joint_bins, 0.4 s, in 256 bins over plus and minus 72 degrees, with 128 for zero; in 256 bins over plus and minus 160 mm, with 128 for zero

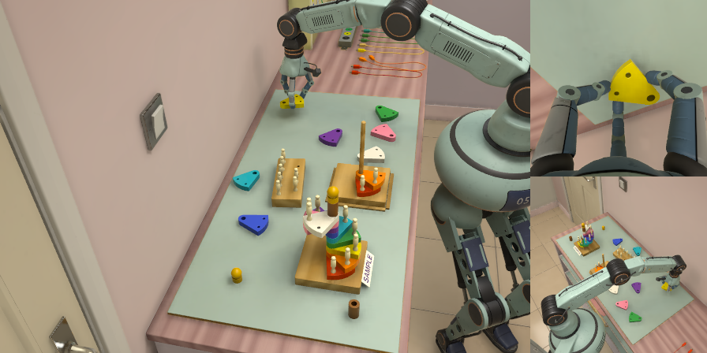R joints 140 70 47 7 71 -50, -561 -446 65, 0 0 -100, -5 -100 0, 43, tips 0 -20 145, 43 26 146, -17 9 145. Torso joints 205. Base. Camera 905 -1017 978, -75 23 -62, 34 94 -7

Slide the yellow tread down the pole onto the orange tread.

122 97 167 130 119 139 51 128 128 128 129 127 128 129 128 128 128 128 128 128
